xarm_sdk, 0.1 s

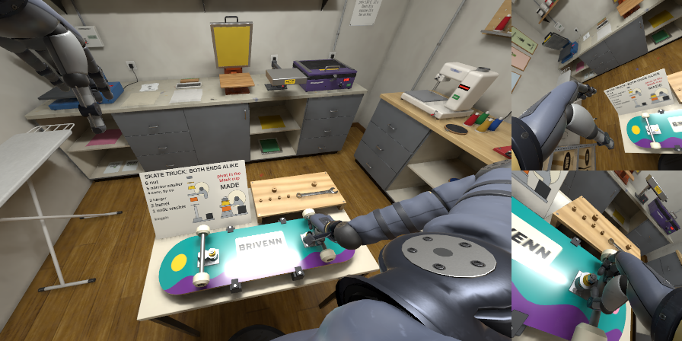R 319 -389 956, 0 0 -100, 96 -30 0, 15, tips 17 26 107, 17 68 108, 6 43 74, -10 40 66, -21 39 60. L 467 49 1504, 0 0 -100, -100 0 0, 96, tips 15 12 123, 21 -106 124, 4 -106 125, -13 -107 122, -28 -104 102. Base. Camera 122 -38 1629, 64 -33 -70, -46 -89 0
right.set_servo_cartesian([319.5, -388.8, 956.1, 180.0, 0.2, 72.8])
right.set_gripper_position(132)
right.move_thumb(17.1, 25.9, 106.7)
right.move_index(17.0, 68.3, 107.8)
right.move_middle(6.3, 43.2, 74.1)
right.move_ring(-9.9, 40.0, 66.1)
right.move_little(-21.1, 38.9, 59.6)
left.set_servo_cartesian([467.4, 48.6, 1504.3, 180.0, -0.1, -89.9])
left.set_gripper_position(850)
left.move_thumb(15.1, 12.0, 123.1)
left.move_index(21.1, -105.6, 124.2)
left.move_middle(4.0, -106.2, 125.3)
left.move_ring(-12.5, -106.9, 121.5)
left.move_little(-28.1, -104.4, 102.2)
base.move(0.0, 0.0, 0.0)

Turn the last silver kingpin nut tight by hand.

right.set_servo_cartesian([335.3, -375.8, 956.6, 180.0, 0.1, 72.8])
right.set_gripper_position(128)
right.move_thumb(17.7, 25.9, 106.3)
right.move_index(17.1, 68.2, 107.9)
right.move_middle(6.3, 43.2, 74.2)
right.move_ring(-10.0, 40.0, 65.3)
right.move_little(-20.9, 39.3, 59.3)
left.set_servo_cartesian([468.1, 48.4, 1504.1, 179.9, -0.1, -89.9])
base.move(-0.1, 0.0, 0.0)
